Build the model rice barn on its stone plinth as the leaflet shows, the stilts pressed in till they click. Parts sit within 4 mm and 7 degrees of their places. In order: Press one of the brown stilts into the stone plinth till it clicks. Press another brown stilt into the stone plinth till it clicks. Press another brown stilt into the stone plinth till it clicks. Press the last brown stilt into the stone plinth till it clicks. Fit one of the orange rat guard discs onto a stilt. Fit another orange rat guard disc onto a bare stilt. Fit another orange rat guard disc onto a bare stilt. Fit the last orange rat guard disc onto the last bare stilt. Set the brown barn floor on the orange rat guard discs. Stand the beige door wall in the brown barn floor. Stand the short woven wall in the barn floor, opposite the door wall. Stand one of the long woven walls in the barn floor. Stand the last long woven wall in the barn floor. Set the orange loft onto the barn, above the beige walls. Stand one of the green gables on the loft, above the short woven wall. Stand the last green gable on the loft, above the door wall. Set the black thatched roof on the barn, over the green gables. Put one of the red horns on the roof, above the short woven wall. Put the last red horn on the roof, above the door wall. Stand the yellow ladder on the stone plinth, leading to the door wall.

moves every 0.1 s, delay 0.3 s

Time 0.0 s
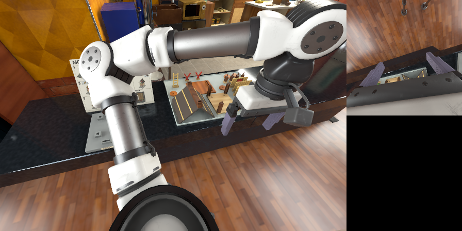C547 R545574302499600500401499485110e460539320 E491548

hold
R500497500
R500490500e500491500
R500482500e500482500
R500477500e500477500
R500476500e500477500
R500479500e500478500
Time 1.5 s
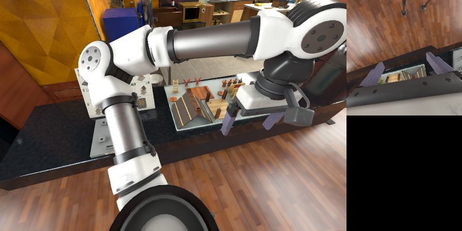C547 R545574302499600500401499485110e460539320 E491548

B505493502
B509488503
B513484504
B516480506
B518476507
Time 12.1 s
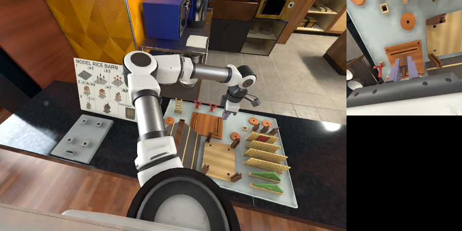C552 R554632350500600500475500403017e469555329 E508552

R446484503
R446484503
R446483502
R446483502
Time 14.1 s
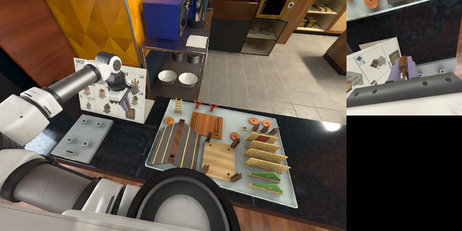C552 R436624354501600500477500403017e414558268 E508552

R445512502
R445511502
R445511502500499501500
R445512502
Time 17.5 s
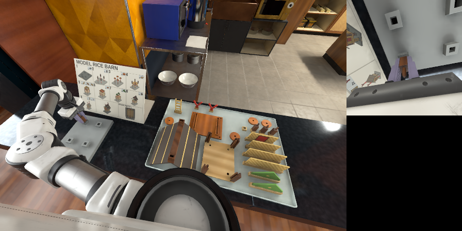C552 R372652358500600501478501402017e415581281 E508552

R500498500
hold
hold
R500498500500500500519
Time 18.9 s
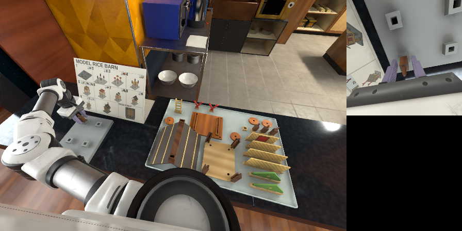C552 R373650358500600500478500402036e415578279 E508552

R513469500
R525474499
R539483498
R549490497500500499500
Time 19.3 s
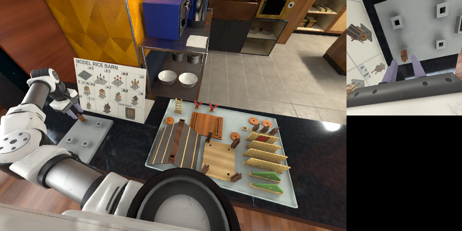C552 R374636358500600500478500402036e415571277 E508552

R554493497
R556494498
R557495498
R556496498
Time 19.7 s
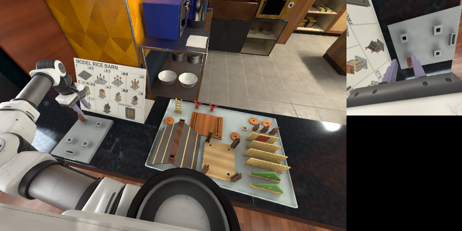C552 R392629357500600500478500402036e413565268 E508552

R556496498
R556495498
R556495497
R557495497
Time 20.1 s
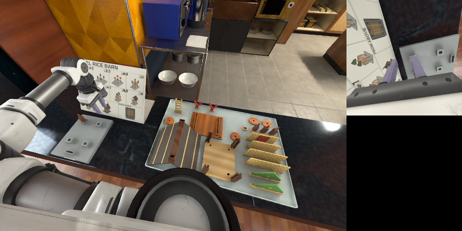C552 R416627355500600500478500402036e413561266 E508552

R557495498
R556495498500501499500
R556495498
R556495497
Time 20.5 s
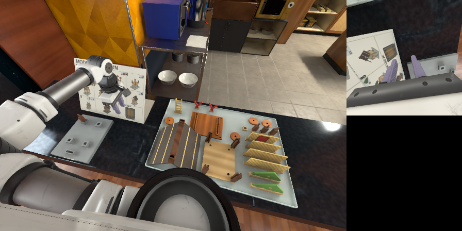C552 R440625354500600500478500402036e414558269 E508552

R556495497
R556496497
R556498497
R556499497500501500500
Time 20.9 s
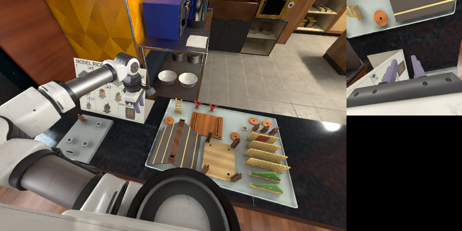C552 R464623353500600500477500403036e418555278 E508552

R556500498
R557501498
R557501497
R556501496
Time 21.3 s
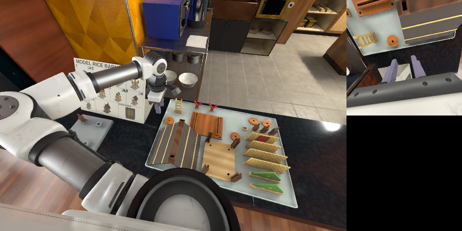C552 R488622352500600500477500403036e425552291 E508552

R556501497
R556501497
R556502497
R556505497500501499500
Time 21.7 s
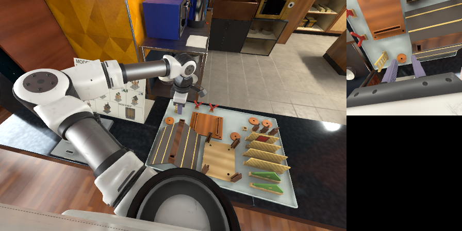C552 R512622351500600500476500403036e437551307 E508552

R556508497
R555510497
R555511497
R555511497
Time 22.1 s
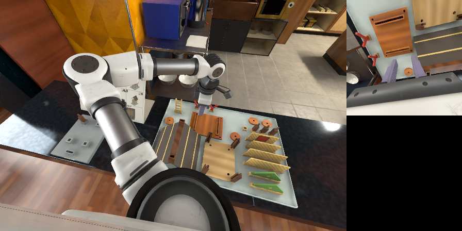C552 R536624350500600500476500403036e454551321 E508552

R555511497
R555511497
R555510496501501500500
R554511496
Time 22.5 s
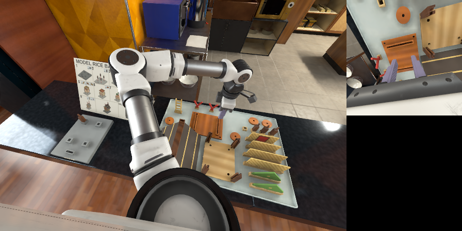C552 R559629348500600499476500403036e475555331 E508552

R554511497
R553511497
R551511497
R544510497
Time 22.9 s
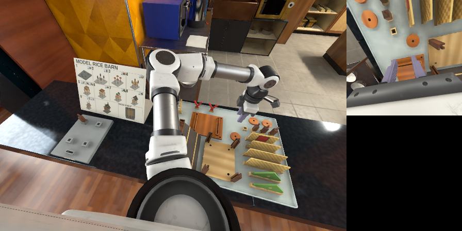C552 R583633347500600500475500403036e498559336 E508552

R533507498
R520504500
R508502500
hold
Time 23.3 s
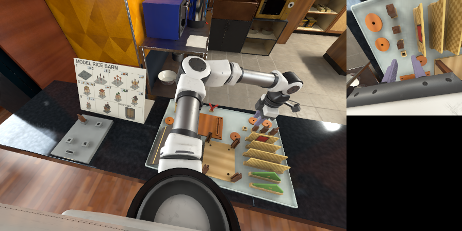C552 R603638346499600500475500403036e517564335 E508552

hold
hold
R500508501
R499517501499501500500
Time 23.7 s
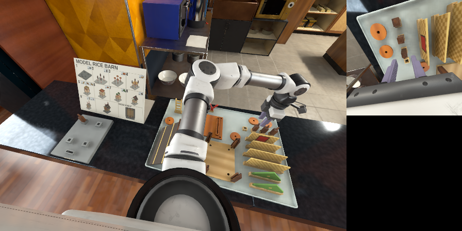C552 R607639346500600500475500403036e519565335 E508552

R499524500
R500527500
R500526499
R500522500
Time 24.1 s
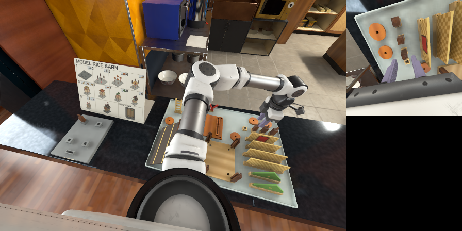C552 R606643346500600499474499403036e519568335 E508552

R500516500
R500512500
hold
R500502500
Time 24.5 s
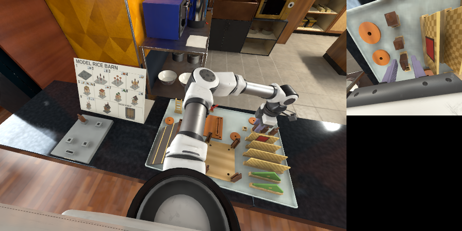C552 R606654346500600499474499403036e520573335 E508552

hold
R500500500500500500464
hold
hold
hold
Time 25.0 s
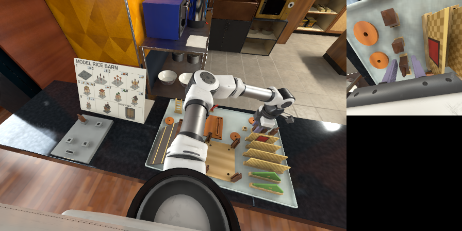C552 R606656346500600499474499403036e520574335 E508552

hold
hold
hold
hold
hold
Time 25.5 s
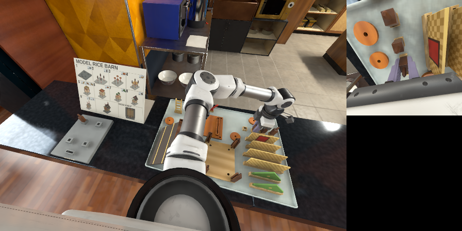C552 R606656346500600499474499403017e520574335 E508552

hold
R500492500
R498482500
R493473500
R485469499
R472470498
R460473497
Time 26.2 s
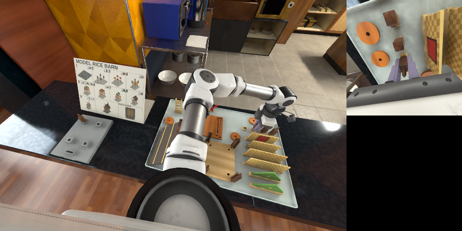C552 R606651346500600499474499403017e518570335 E508552

R452475497
R450476497500499500500
R450477497
R450477496
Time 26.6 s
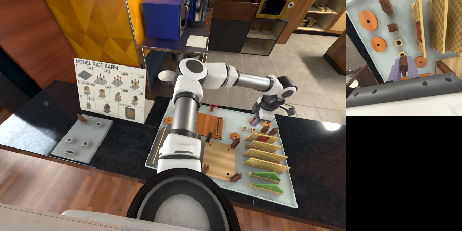C552 R592638345500600500474500403017e502561336 E508552

R449477496
R449477497499499501500
R450477497
R450478497
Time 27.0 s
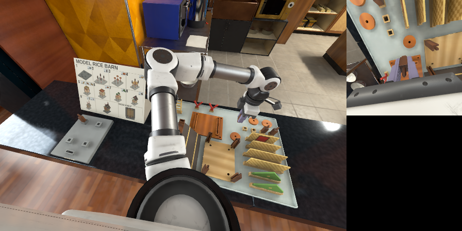C552 R571628343501600500475501403017e480553332 E508552

R449481497
R447484497
R446491497
R445497496
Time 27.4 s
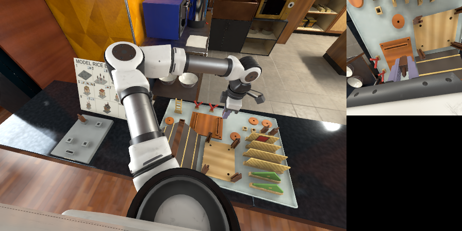C552 R549619342500600500476500403017e459547322 E508552

R445500496
R445500497500499500500
R445500497
R444500496
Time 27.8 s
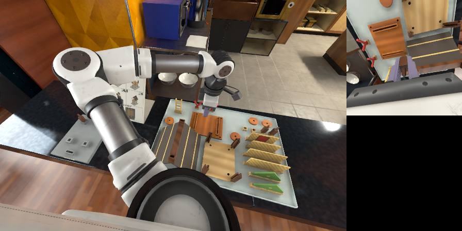C552 R526615340500600500476500403017e440547308 E508552

R444501496
R445501496
R445500497
R444500497
